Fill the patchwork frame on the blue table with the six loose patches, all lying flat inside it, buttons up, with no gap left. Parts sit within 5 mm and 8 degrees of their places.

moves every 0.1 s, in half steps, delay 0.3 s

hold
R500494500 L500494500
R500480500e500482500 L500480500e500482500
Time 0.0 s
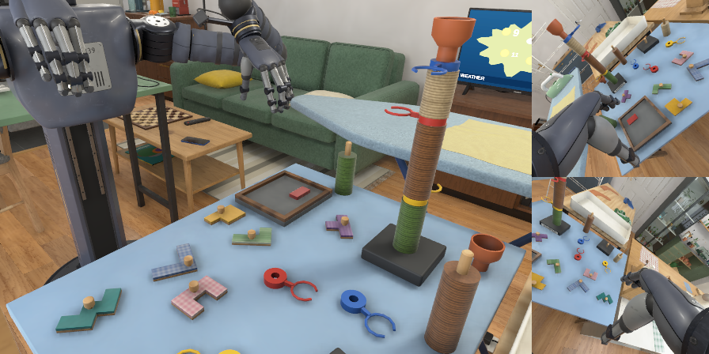C527 R427532396500600500564500423096t515488623i521606624m504606625r487607622l472604602e341507382 L497558459500600500436500577096t515512623i521394624m504394625r487393622l472396602e504547546

R500464500e500464500 L500464500e500464500
R499458502e500458500 L499458502e499458502
R497466501e498462499 L497466501e499462502
R500478500e498474499 L500478500e499474502
hold
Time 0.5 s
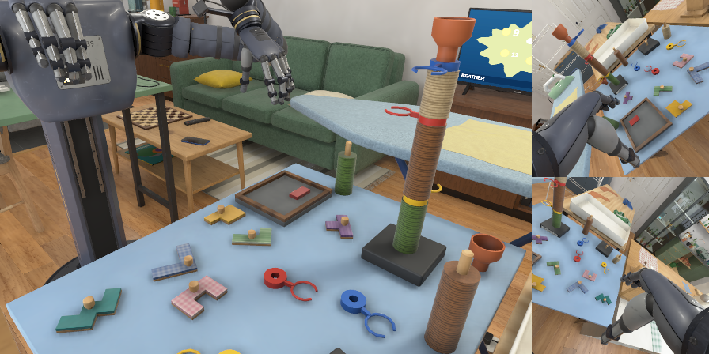C527 R427526396500600500564500423096t515488623i521606624m504606625r487607622l472604602e341503383 L497552459500600500436500577096t515512623i521394624m504394625r487393622l472396602e504543546

hold
R500500500
hold
hold
B504500500
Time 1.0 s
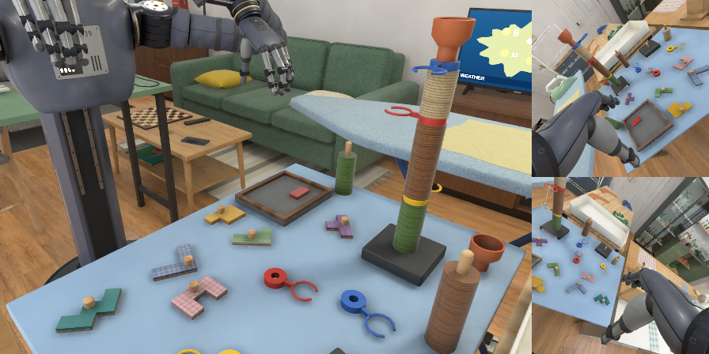C527 R427522396500600500564500423096t515488623i521606624m504606625r487607622l472604602e341497383 L497549459500600500436500577096t515512623i521394624m504394625r487393622l472396602e504538546

B515500500
B530500500
B541500500
B542500501
B532500501
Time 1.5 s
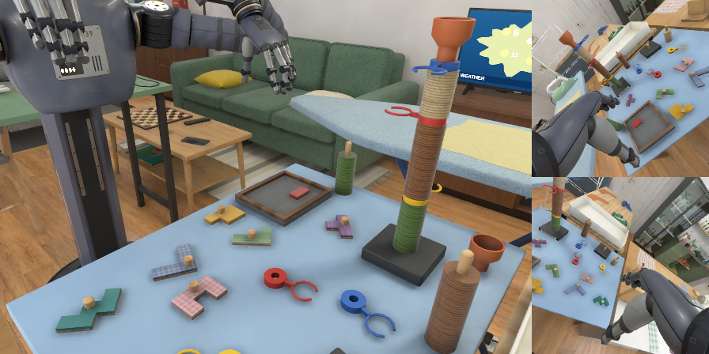C527 R428522395500600500564500423096t515488623i521606624m504606625r487607622l472604602e342497380 L498548458500600500436501577096t515512623i521394624m504394625r487393622l472396602e506537544

B515500500
hold
hold
hold
hold
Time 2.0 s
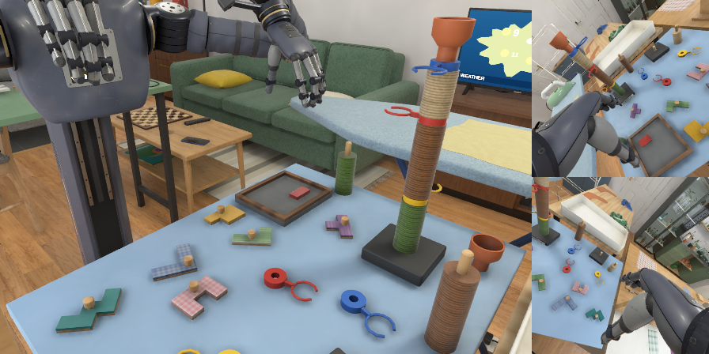C527 R442523379499600501564501423096t515488623i521606624m504606625r487607622l472604602e354497367 L511549442499600501436499577096t515512623i521394624m504394625r487393622l472396602e517537531

hold
hold
hold
hold
hold
